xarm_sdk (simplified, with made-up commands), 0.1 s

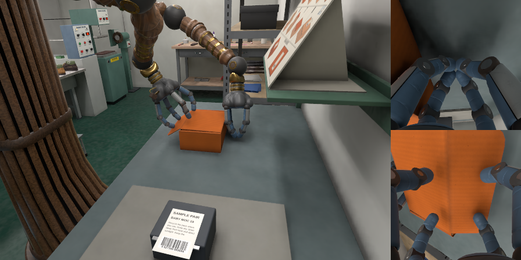R 561 72 100, 54 -5 -84, -53 76 -39, 99, tips 0 -59 179, 61 2 180, 1 59 179, -60 0 179. L 797 58 28, 3 -38 -92, 77 59 -22, 7, tips 0 13 180, 12 0 180, 0 -13 179, -13 0 179. Base. Camera 757 -877 500, -13 89 -44, 99 13 -4
right.set_servo_cartesian([560.6, 71.6, 99.6, -155.2, 22.6, -135.2])
right.set_gripper_position(431)
right.move_thumb(0.0, -59.3, 179.1)
right.move_index(61.2, 2.3, 180.0)
right.move_middle(0.5, 59.4, 179.3)
right.move_ring(-59.8, 0.1, 178.8)
left.set_servo_cartesian([797.2, 58.4, 27.5, -166.7, 18.2, 131.7])
left.set_gripper_position(29)
left.move_thumb(0.0, 12.8, 179.6)
left.move_index(12.2, -0.1, 179.5)
left.move_middle(-0.3, -13.5, 179.4)
left.move_ring(-12.6, 0.1, 179.3)
base.move(0.0, 0.0, 0.0)

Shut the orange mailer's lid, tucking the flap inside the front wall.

right.set_servo_cartesian([559.9, 70.1, 123.6, -161.7, 16.9, -137.4])
right.set_gripper_position(434)
right.move_thumb(0.0, -59.7, 179.0)
right.move_index(61.7, 1.8, 179.9)
right.move_middle(-0.2, 60.2, 178.4)
right.move_ring(-59.9, 0.1, 178.9)
left.set_servo_cartesian([797.2, 57.9, 27.3, -166.8, 18.2, 131.8])
left.set_gripper_position(18)
left.move_thumb(0.0, 11.7, 179.0)
left.move_index(11.0, -0.1, 178.8)
left.move_middle(-0.3, -12.2, 178.8)
left.move_ring(-11.1, 0.1, 178.8)
